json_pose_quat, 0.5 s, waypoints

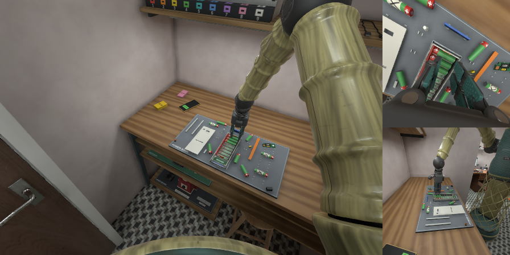R 808 -306 91, 5 -3 -100, -39 -92 0, 31. Base. Camera 130 -6 796, 72 -5 -69, -7 -100 0
{"arm": {"position": [0.808, -0.306, 0.091], "rotation": [0.008, 0.980, -0.196, 0.029], "gripper": 0.031}, "base": [0.000, 0.000, 0.000]}

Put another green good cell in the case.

{"arm": {"position": [0.815, -0.358, 0.085], "rotation": [0.000, 0.996, 0.085, 0.014], "gripper": 0.071}}
